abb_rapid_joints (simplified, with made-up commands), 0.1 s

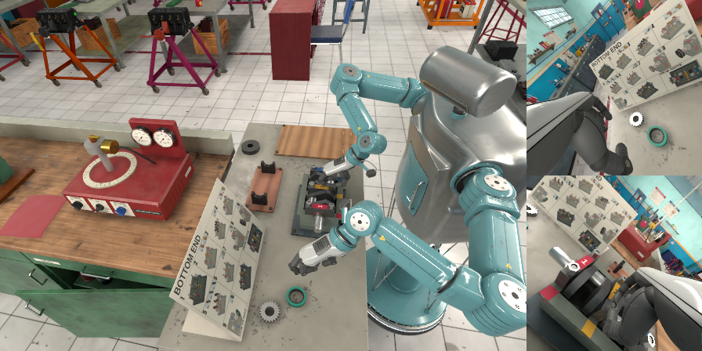R joints 114 6 -103 117 67 -91 120, 415 22 131, 0 0 -100, 99 -12 0, 5, tips 15 32 107, 18 60 108, 7 44 64. L joints 103 74 -81 114 66 -82 58, 507 384 203, 0 0 -100, -95 -31 0, 31, tips 16 -15 108, 16 -79 109, 6 -44 74. Torso joints 286. Base. Camera 560 781 938, 9 -71 -70, -100 -6 -7
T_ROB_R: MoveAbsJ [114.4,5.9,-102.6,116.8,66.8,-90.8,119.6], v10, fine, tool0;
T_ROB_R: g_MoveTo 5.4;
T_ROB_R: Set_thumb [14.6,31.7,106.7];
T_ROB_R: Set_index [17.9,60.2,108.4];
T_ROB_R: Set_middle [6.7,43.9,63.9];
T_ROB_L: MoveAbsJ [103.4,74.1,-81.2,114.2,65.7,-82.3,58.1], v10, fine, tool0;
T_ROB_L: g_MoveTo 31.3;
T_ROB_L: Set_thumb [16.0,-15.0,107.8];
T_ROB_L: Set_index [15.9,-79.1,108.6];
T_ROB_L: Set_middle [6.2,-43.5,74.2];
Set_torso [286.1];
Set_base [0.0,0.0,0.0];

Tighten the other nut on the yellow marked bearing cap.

T_ROB_R: MoveAbsJ [114.3,5.3,-102.5,116.2,66.9,-90.8,119.6], v30, fine, tool0;
T_ROB_R: g_MoveTo 0.0;
T_ROB_R: Set_thumb [19.4,43.0,100.8];
T_ROB_R: Set_index [20.2,48.1,101.7];
T_ROB_R: Set_middle [6.7,44.9,62.9];
T_ROB_L: MoveAbsJ [103.3,74.1,-81.2,114.0,65.8,-82.1,57.9], v10, fine, tool0;
T_ROB_L: g_MoveTo 31.0;
T_ROB_L: Set_thumb [16.0,-14.9,107.9];
T_ROB_L: Set_index [15.6,-78.6,108.8];
Set_base [0.0,0.2,0.0];
